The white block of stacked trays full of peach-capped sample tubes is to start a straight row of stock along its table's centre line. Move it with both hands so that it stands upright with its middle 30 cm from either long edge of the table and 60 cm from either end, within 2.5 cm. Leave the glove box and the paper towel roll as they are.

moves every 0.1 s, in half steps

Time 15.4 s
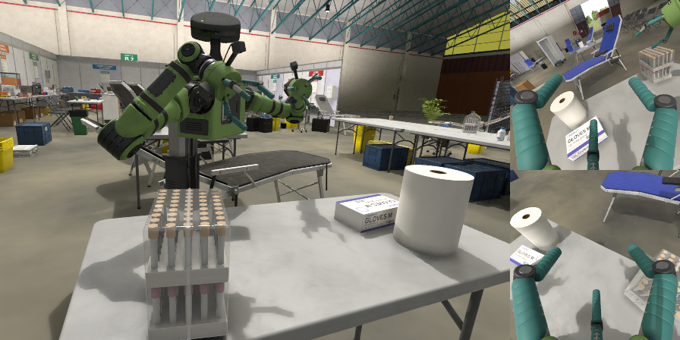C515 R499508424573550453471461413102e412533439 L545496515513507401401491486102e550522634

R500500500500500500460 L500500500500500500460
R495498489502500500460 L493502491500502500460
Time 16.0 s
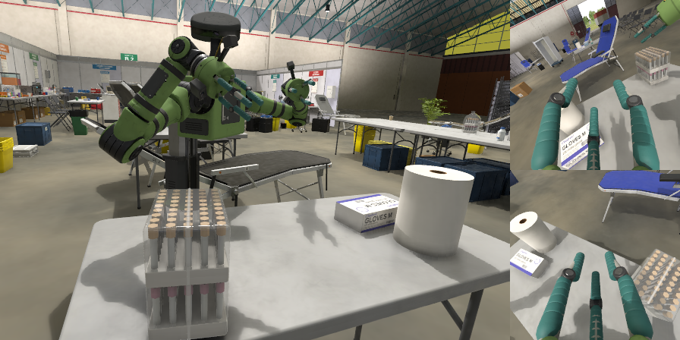C515 R495507417573550454469464412038e412535440 L540497509511508401401491489062e553525624

R443494401511508493500 L445518414502510500460
R439498397509508493500 L445520416502510500460
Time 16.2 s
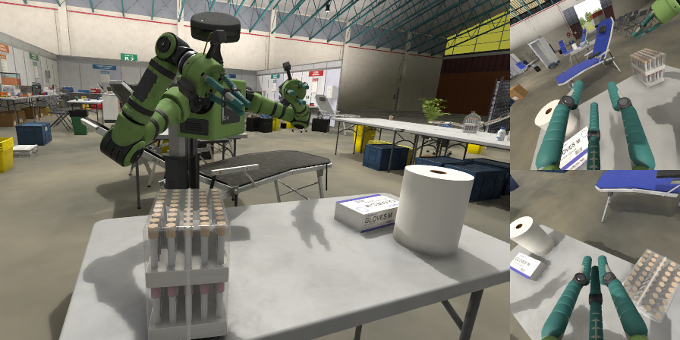C515 R489506406573550454466469411013e412537441 L534499499507508401401491492031e555527615

R437502397509508493500 L449522418502510500469e502524399
R435506396509508493500 L450524423502512500500e496524411
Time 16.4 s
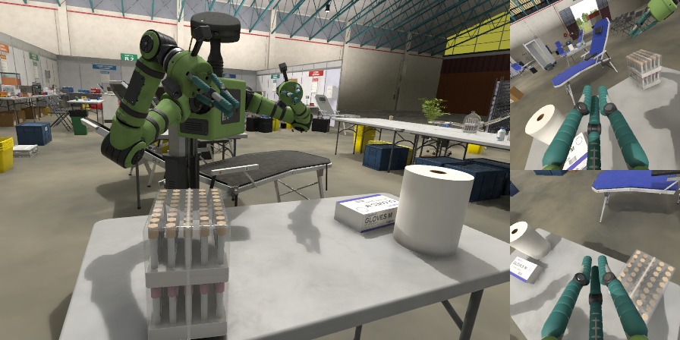C515 R485506399573550454464471411013e412539442 L531500493504509400401491495013e556528605

R433510398509508493500 L452526423502512500500e491520416
R433514400509508493500 L454528425502512500500e490514424
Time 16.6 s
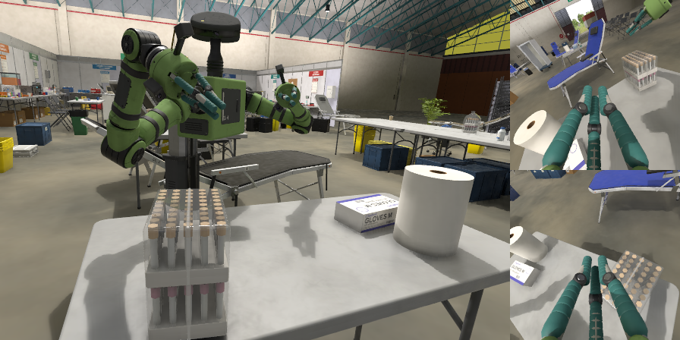C515 R477507387574550454461476411013e412539442 L525503485500510400400491499012e555530598

R433516400509508493500 L455530427502514500500e487512430
R433518400509508493500 L457532430504514499500e487510436
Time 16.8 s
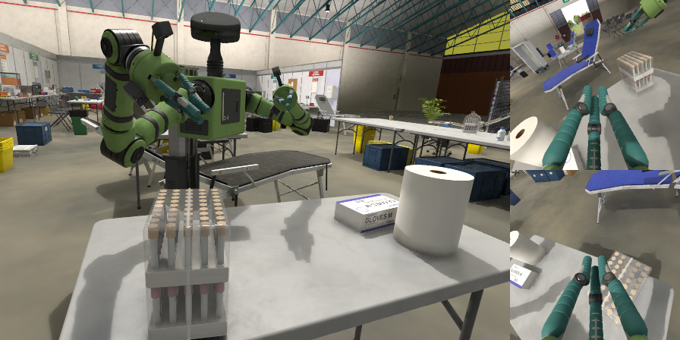C515 R471509378574549454459480411013e412538442 L521506478496510401400491503012e554532591

R433522402509508495500 L457534430504514499500
R432524404509508495500 L457536430504516501500
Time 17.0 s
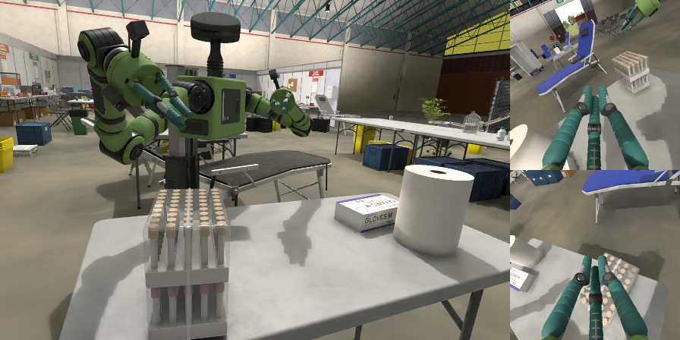C515 R465511370574550454457483411013e412536441 L517509472491512401401491508012e553532585

R430528404511508493500 L455540427504516501500
R430532404511510493500 L454544425504520501500
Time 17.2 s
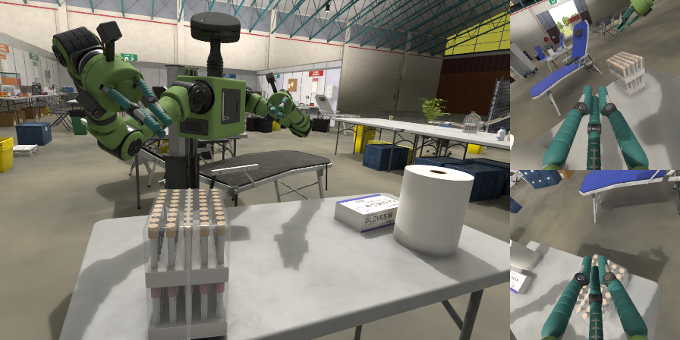C515 R459514361574549455455488412013e412533439 L513513465486513402401491513012e551532580

R432536406511510493500 L448550422504522501500
R441538417511510493500 L448552422504524501500e480488441
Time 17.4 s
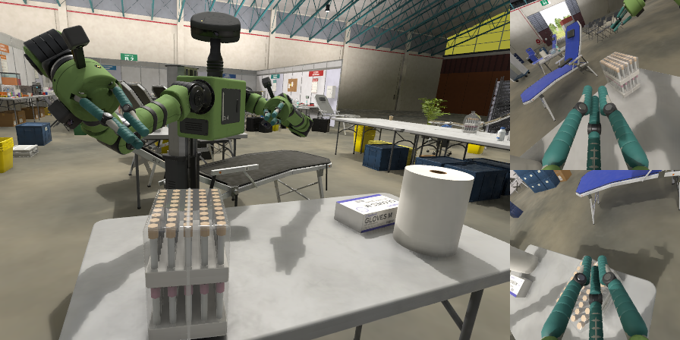C515 R453517353574549455452492412013e412529438 L509517458479514403402490520012e550531575

R451536433511510493500 L447552426504524501500e480480441
R464532453511510493500 L454546439504522501500
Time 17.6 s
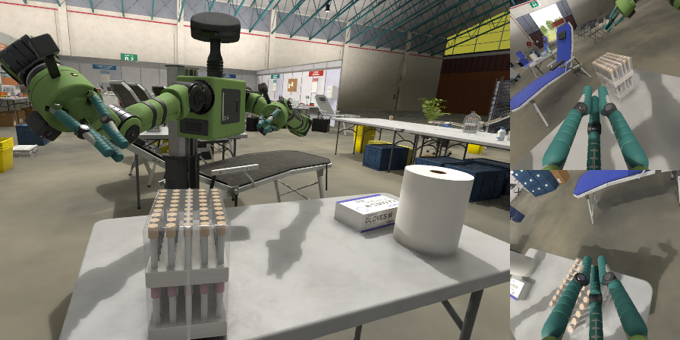C515 R450520348574549455451495413013e412524436 L505521453474515405404490525012e547530569

R478524471509508495500 L460536452504518501500
R488516484 L476524470504512501500e496460471
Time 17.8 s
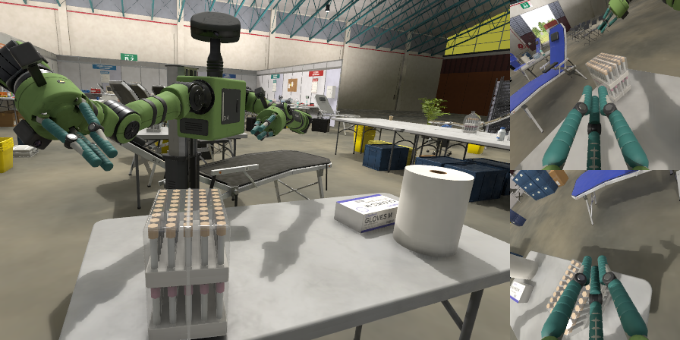C515 R447523345574549455448500414013e413521435 L500525447467517407406489532012e546527565

Le498474484
L499504496
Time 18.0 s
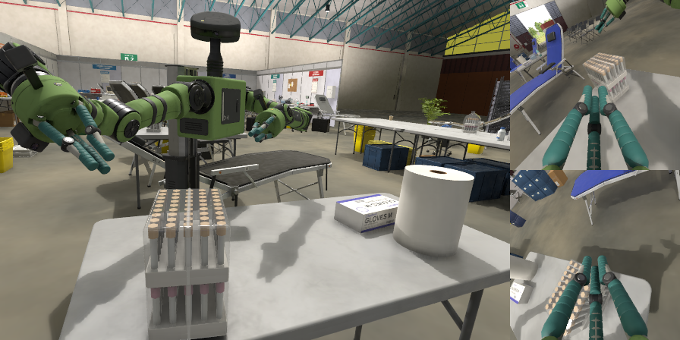C515 R446523344574549455448500415013e413520435 L500526446465517408406489533012e546524563

hold
hold
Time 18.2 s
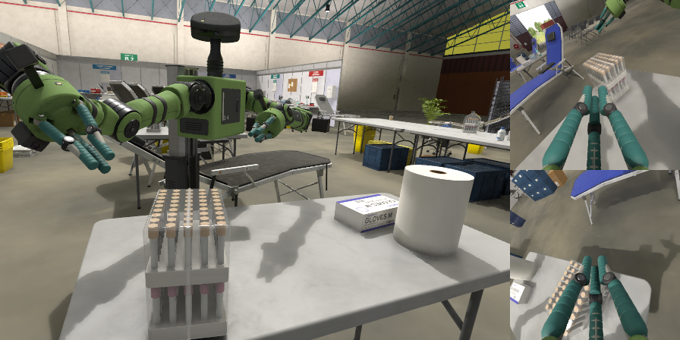C515 R447523344574549454448500415013e413520435 L500526446465517408406489533012e546524563

hold
R500504500 L500504500
R500516500e500516500 L500514500e502512500
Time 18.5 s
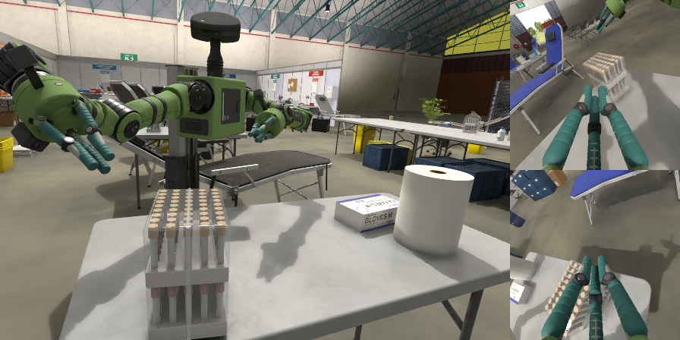C515 R447524344574549454448500415013e413520435 L499526446465517408406489533012e546524563

R500530500e500532500 L500530500e502528500
R500548500e500550500 L500546500e502546500
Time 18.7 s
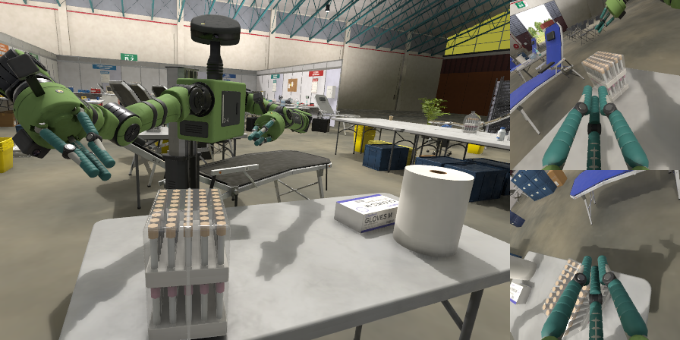C515 R446526345574549454448500415013e413523435 L499529446465517408406489533012e546526563

R500558498e500558502 L500558500e500558502
R500570500e500566502 L500570500e498566502
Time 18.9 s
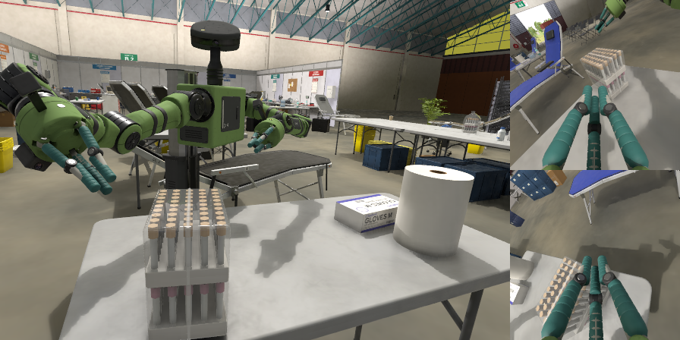C515 R447531344574550454448500415013e413528435 L499533446465517408406489533012e546531563

R500564500e500562502 L500566500e500562502
R500560500e500558502 L500560500e500558500
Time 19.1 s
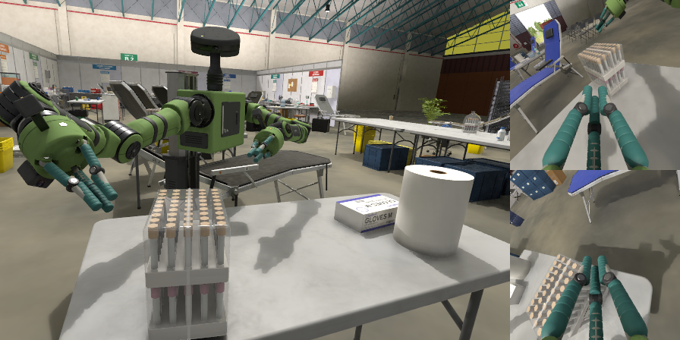C515 R446539344574549454448500415013e413534435 L500541446465517408406489533012e546537563

R500552500e500554500 L500552500e500554500
R500554500e500554500 L500552500e500554500
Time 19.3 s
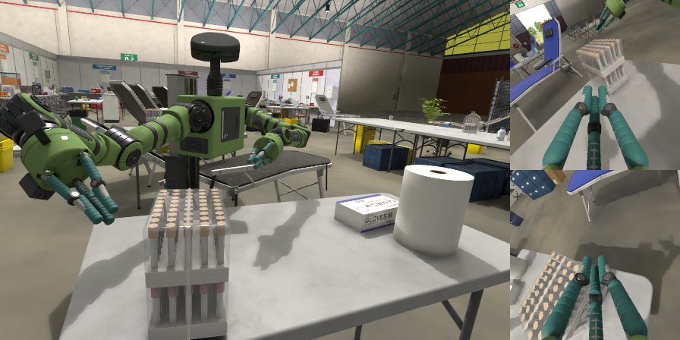C515 R446543344574549454448500415013e413539435 L500546446465517408406489533012e546541563

R500554500e500556500 L500554500e500554500
R500554500e500554500 L500554500e500554500
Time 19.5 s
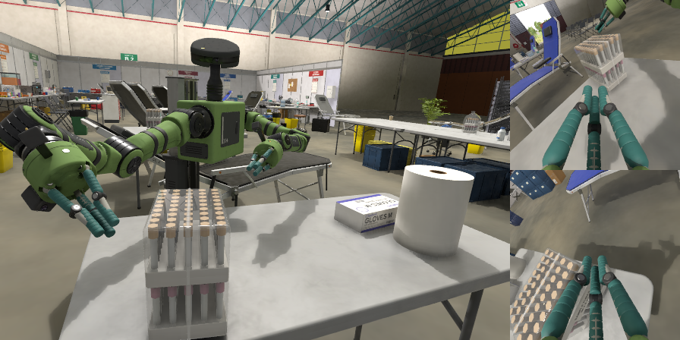C515 R446548344574549454448500415013e413543435 L500551446465517408406489533012e546546563

R500548500e500552500 L500550500e500550500
R500538500e500544498 L500538500e502542500
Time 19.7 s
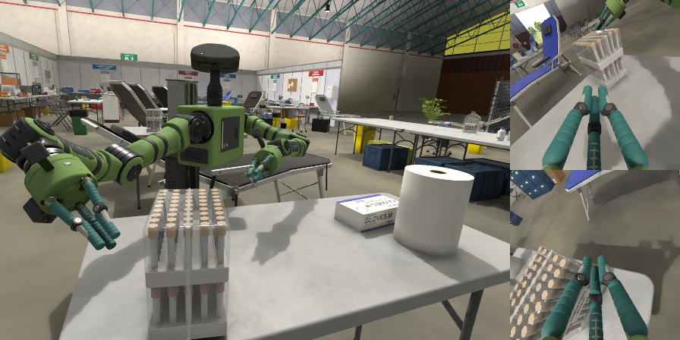C515 R446553344574549454448500415013e413548435 L500555446465517408406489533012e546551563

R500522500 L500522500
R500508500
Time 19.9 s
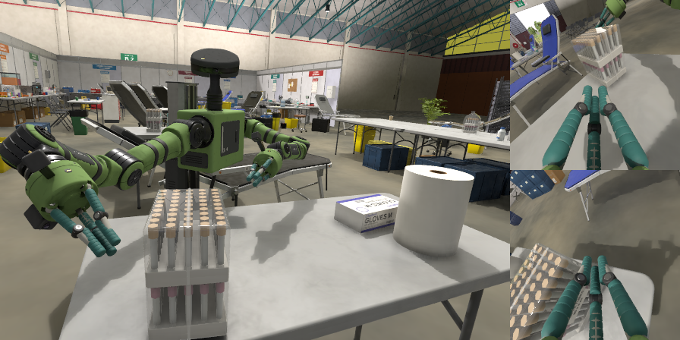C515 R447555344574549454448500415013e413552435 L500557446465517408406489533012e546554563

hold
hold
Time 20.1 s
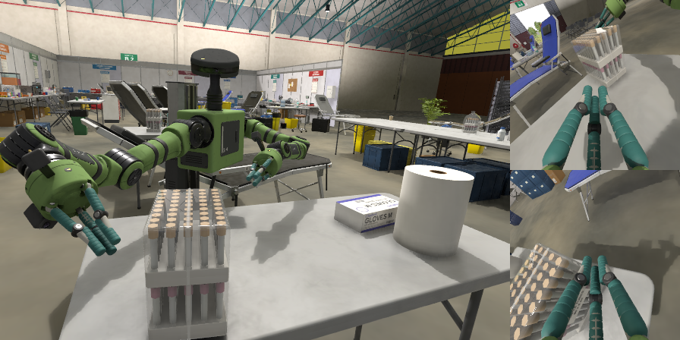C515 R446554344574549454448500415013e413551435 L500557446465517408406489533012e546554563

hold
hold
